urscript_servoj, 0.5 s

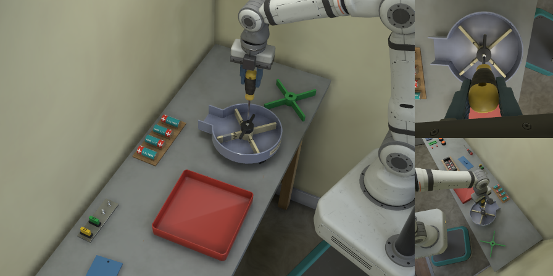R joints -15 10 110 -1 61 77, 493 111 271, 0 -1 -100, -88 -47 0, 31. Torso joints 487. Base. Camera -209 954 1268, 48 -46 -75, -69 -72 0
servoj([-0.2554, 0.1763, 1.9119, -0.0090, 1.0565, 1.3462])
rq_move(183)
set_torso([0.487])
set_base([0.000, 0.000, 0.0000])

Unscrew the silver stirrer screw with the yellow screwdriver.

servoj([-0.2592, 0.1670, 1.9305, -0.0122, 1.0445, 2.4529])
rq_move(255)
set_base([0.000, 0.000, 0.0005])
